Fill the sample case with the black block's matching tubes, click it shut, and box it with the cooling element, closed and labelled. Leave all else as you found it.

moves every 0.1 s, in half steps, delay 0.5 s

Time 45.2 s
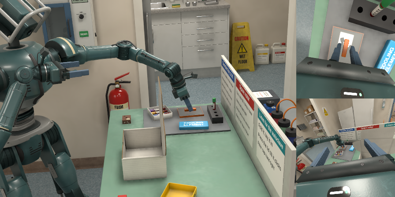C522 R427613617590507544544502410110e347668556 L534698702537593504509500400028e455634746

hold
hold
hold
L502486499
L502462499
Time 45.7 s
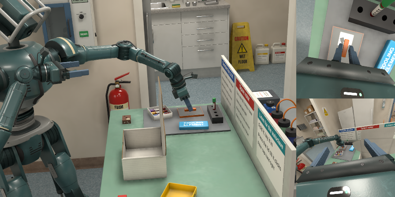C522 R427613617590507544544502410110e347667556 L534698702537593504508500400016e455634745

L496444500500506500500
L488438500500516500500
L481450499500528500500
L471478498498540501500
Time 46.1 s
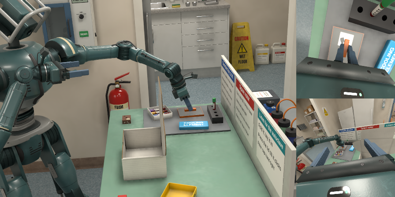C522 R427613617590507544544502410110e347668556 L534698702537593504508501400013e455634745

L465498499498548501500
L462504501501550502500
L461502499501550502500
L462502498498550501500
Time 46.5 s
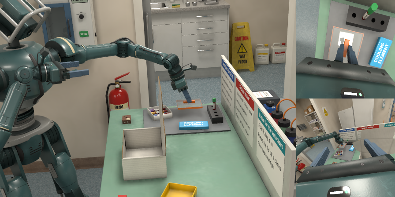C522 R427613617590507544544502410110e347668556 L533686702538593500500500400013e454631748

L462502501498550501500
L462502501500550500500
L461502499500550500500
L461502499501550502500
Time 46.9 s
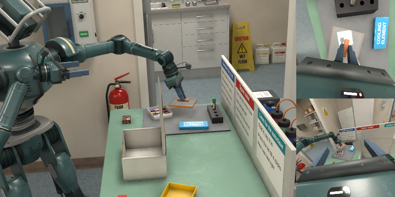C522 R427613617590507544544502410110e347668556 L525685702535593487464501407013e448628755

L460502502499550503500
L461502503498550501500
L464502501500546500500
L473500501500536500500
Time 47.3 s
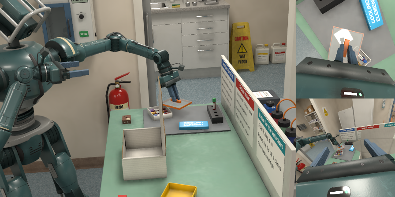C522 R427613617590507544544502410110e347668556 L516686702528593475432501426013e443626761

L484500500500522500500
hold
L498500501501502502500
hold
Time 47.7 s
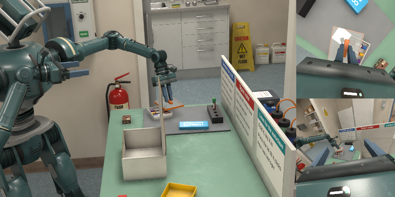C522 R427613617590507544544502410110e347668556 L508686702517593466410501457013e439624764

hold
L486506499493500504500
L471510498488500507500
L470510498488500507500
